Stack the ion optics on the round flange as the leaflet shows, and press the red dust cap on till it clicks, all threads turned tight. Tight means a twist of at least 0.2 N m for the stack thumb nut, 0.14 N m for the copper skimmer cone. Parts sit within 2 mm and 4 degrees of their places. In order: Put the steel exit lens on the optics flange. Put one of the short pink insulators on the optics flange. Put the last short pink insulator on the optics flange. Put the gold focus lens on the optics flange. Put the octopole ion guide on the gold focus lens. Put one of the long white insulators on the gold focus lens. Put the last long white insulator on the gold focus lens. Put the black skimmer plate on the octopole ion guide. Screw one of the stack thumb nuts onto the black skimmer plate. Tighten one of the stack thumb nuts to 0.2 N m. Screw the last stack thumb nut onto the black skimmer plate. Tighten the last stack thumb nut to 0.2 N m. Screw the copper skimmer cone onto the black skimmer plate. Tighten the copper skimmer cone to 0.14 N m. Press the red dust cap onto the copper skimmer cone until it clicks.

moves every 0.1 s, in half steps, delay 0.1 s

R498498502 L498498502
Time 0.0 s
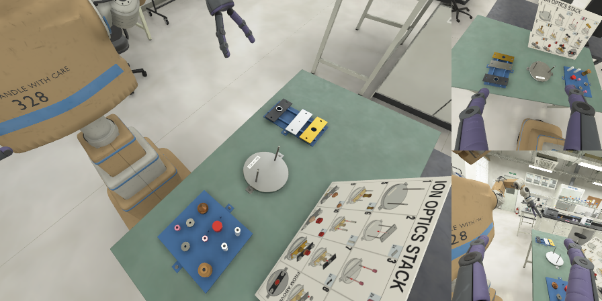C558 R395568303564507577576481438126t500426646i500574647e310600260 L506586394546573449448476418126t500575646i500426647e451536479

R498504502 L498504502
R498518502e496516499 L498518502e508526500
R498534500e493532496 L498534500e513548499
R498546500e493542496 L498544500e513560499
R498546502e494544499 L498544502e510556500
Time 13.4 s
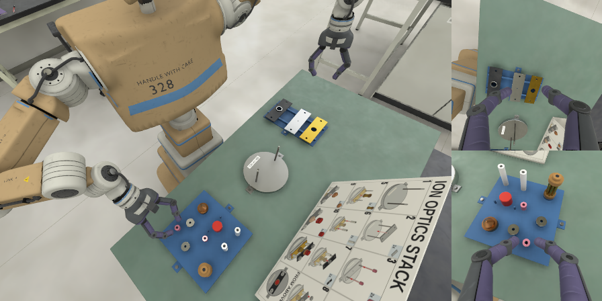C558 R455652283553581475457500410025t500479646i500520646e367596287 L581618401506599491591491460051t500534646i500466646e558537458

R498496502 L521506566485472505500e488530573
L512516560484472509500e491540572
L502526549483476513500e494550564
L492534535483478515500e497560559
L482542519482484517500e502568547
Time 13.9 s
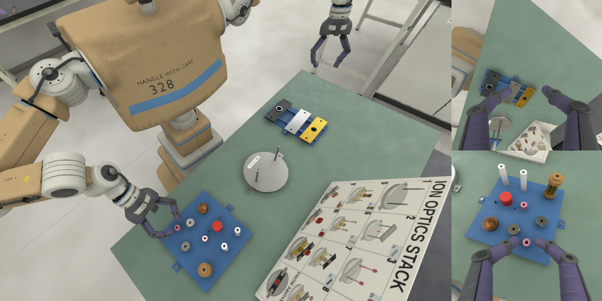C558 R455651283553581475457500410025t500479646i500520646e367596287 L586621417503597477599494485051t500534646i500466646e555547479

L469548501481488520500e506576538
L463548482481494520500e511576525
L455546464481502520500e519580508
L447544450483508521500e526582493
L442536438486514517500e533576481
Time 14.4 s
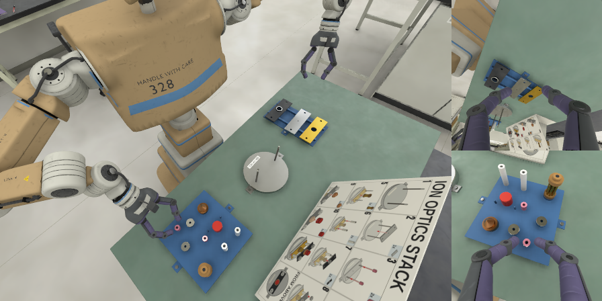C558 R455651283553581475457500410025t500479646i500520646e367596287 L578634414488591460599510493051t500534646i500466646e557567488

L439528432487518514500e535564463
L440518430489522512500e534554454
Re502502500 L440510430492526509500e537540443
L439506433495528503500e538526437
L445498441498528498500e535508434
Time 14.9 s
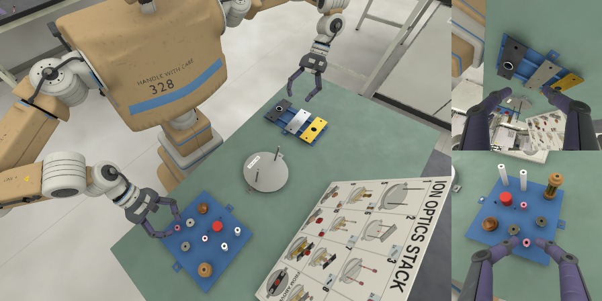C558 R455651283553581474457500410025t500479646i500520646e367596287 L562641396469584455594521474051t500534646i500466646e565583478

L450496448501530494500e532494429
L460492459504528491500e525486430
L468492468505526487500e522474435
L478492479508524483500e515464440
L485490484508522481500e510458443
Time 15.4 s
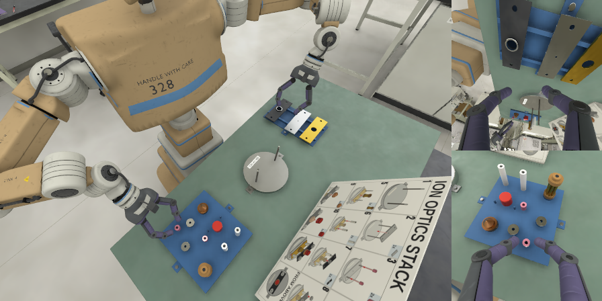C558 R455651283553581474457500410025t500479646i500520646e367596287 L550641383464587466586517451051t500534646i500466646e573581461

L494490490508518481500e506460452
L501490494508514481500e501456457
L504490499508512481500e498460461
L508488502508510481500e497462467
L510488502508508483500e496462472
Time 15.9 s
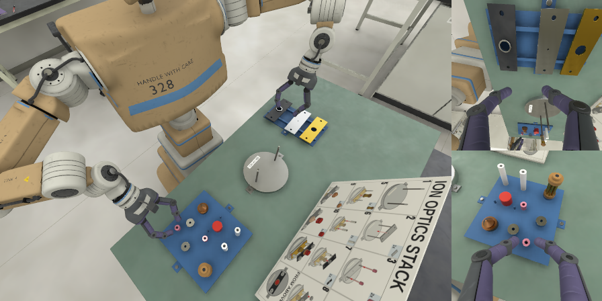C558 R455652283553581475457500410025t500479646i500520646e367596287 L550639381475594479579507439051t500534646i500466646e574570449

L509490504505504487500e494470480
L509492504504504489500e495476485
L507492504504502493500
hold
L500496502500500498500
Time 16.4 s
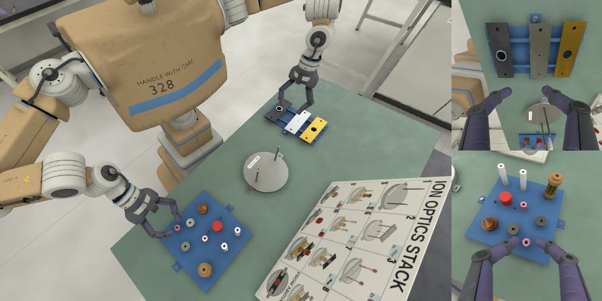C558 R455652283553581475457500410025t500479646i500520646e367597287 L553638382485598484576501435051t500534646i500466646e573562445

hold
hold
L503506503502500498500
L511514504505500495500e498492483
L525530506510500490500e496486471
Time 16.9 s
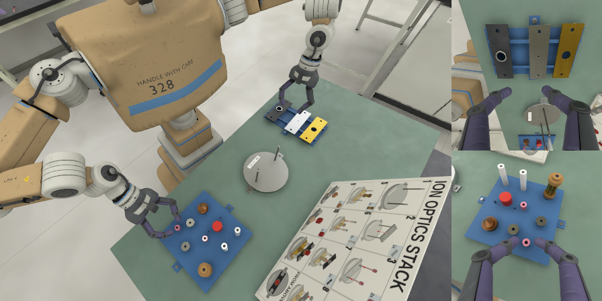C558 R455652283553581475457500410025t500479646i500520646e367597287 L553638382486598485576501435051t500534646i500466646e573562444

L536540506515500487500
R500498502 L540548507516500485500
L540546507514500485500
L529534506511500488500
L520520504
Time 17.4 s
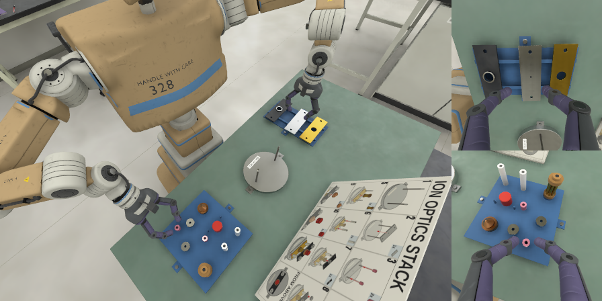C558 R455652283553581475457500410025t500479646i500520646e367597287 L563649383497600497576501435051t500534646i500466646e572562435

L507506504
hold
L498498502500500498500
hold
hold
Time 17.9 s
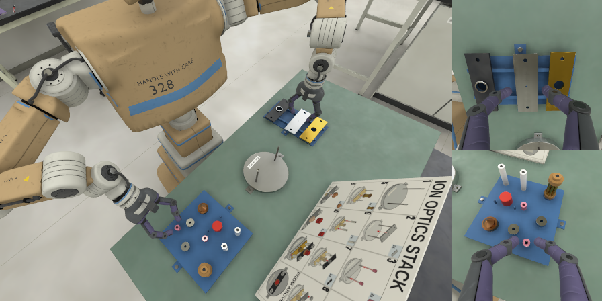C558 R455652283553581475457500410025t500479646i500520646e367597287 L565652384500600500576500435051t500534646i500466646e572563433

L498508502
L497518503
L497524503
L498526502t500494500i500506500
L500522502t500497499i500505499
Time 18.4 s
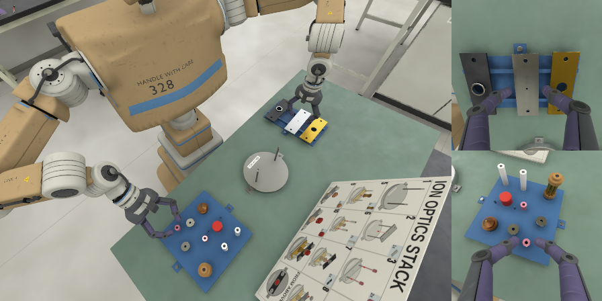C558 R455652283553581475457500410025t500479646i500520646e367597287 L565656384500600500576500435051t500534646i500466646e573565432

L500516502t500487497i500519496
L500508502t500499500i500501500
Lt500488497i500516496
Lt500477493i500532488
Lt500469487i500543479
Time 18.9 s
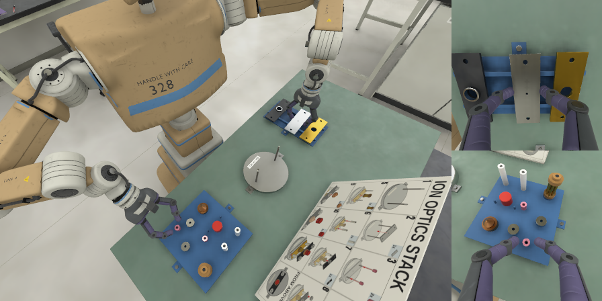C558 R455652283553581475457500410025t500479646i500520646e367597287 L565660384500600500576500435040t500528645i500472646e573567431

L497498503
L498486502t500470487i500544479
L492472498
L472460480t500470488
L447452460e483466453
L430452444e472450432
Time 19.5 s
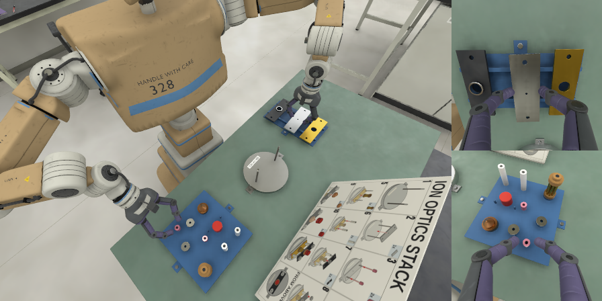C558 R455652283553581474457500410025t500479646i500520646e367597287 L563656382500600500576500435039t500527645i500472646e573565430

L423456438e465454425
L419458438500502502500e459466424
L420458436e455472425
L420458434e447472423
L423458432500502500500e438462427
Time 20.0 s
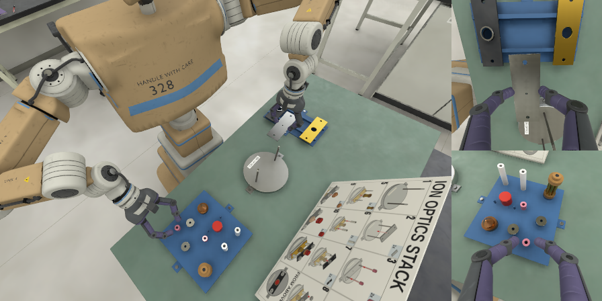C558 R455652283553581475457500410025t500479646i500520646e367597287 L543645366500600500576500435039t500527645i500472646e563555411

L427458429e431466430
L435462424498504502500e430478436
L448470421
L461476424
L475484444
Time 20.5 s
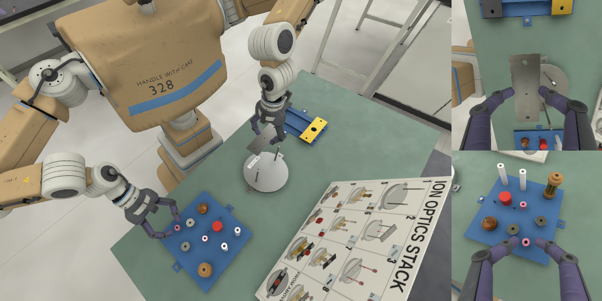C558 R455652283553581475457500410025t500479646i500520646e367597287 L525635345500600500574500433039t500527645i500472646e545547393

L487492464498502500500
L497496485
hold
hold
hold
